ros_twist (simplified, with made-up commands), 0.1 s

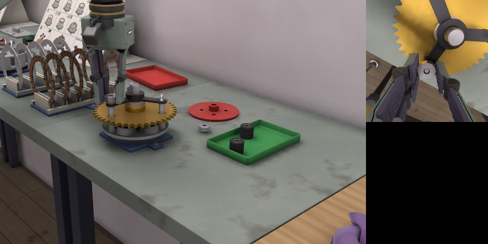R 463 -274 110, 0 0 -100, 35 -94 0, 24. Base. Camera -193 -908 417, 76 53 -38, 58 -81 1

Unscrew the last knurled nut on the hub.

twist: {linear: {x: -0.002, y: -0.006, z: 0.001}, angular: {x: 0.00, y: 0.00, z: 2.25}}
gripper: {position: 0.012}
cmd_vel: {linear: {x: 0.000, y: 0.000}, angular: {z: 0.00}}
